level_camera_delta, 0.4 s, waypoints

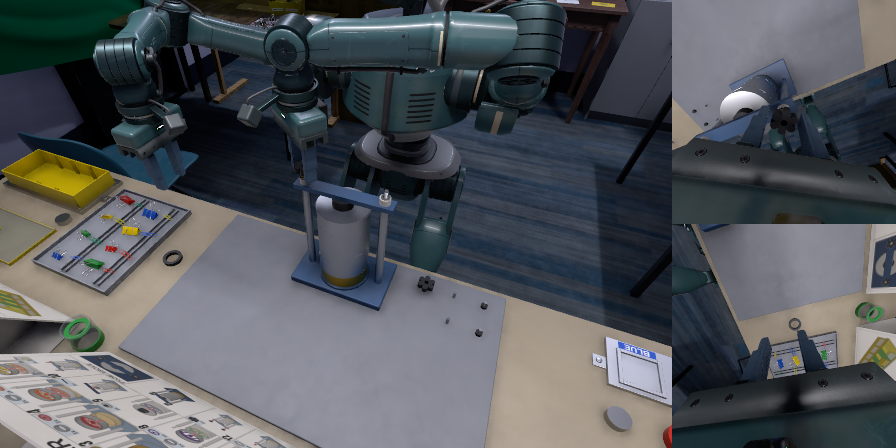R -317 425 565, 0 100 -1, -41 -1 -91, 38. L -64 396 544, 1 100 0, -49 0 87, 41. Base. Camera 672, -1 70 71, 100 2 0

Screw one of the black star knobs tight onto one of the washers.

R500500500 L500499500500396500500 B500500500
